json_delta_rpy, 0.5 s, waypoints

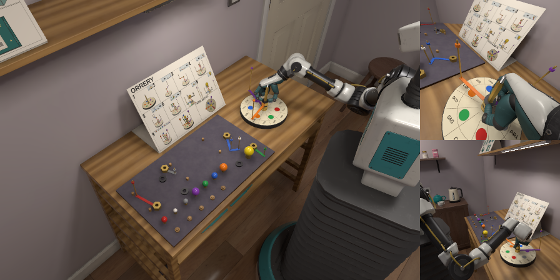R 491 -312 866, -10 36 -93, 96 26 0, 13, tips 17 27 107, 18 65 109, 6 45 63, -10 43 56, -22 42 51. Base. Camera 151 827 1902, 32 -58 -75, -87 -48 0

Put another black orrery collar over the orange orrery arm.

{"arm": {"position": {"x": 0.1, "y": 0.2, "z": 0.3}, "grip": 0.19, "thumb": {"thumb_x": 0.0, "thumb_y": -5.0, "thumb_z": 0.0}, "index": {"index_x": -0.3, "index_y": 4.3, "index_z": -0.1}, "middle": {"middle_x": 0.0, "middle_y": 0.0, "middle_z": 0.1}, "ring": {"ring_x": 0.1, "ring_y": -0.4, "ring_z": -0.2}, "little": {"little_x": 0.4, "little_y": 0.4, "little_z": -0.2}}}
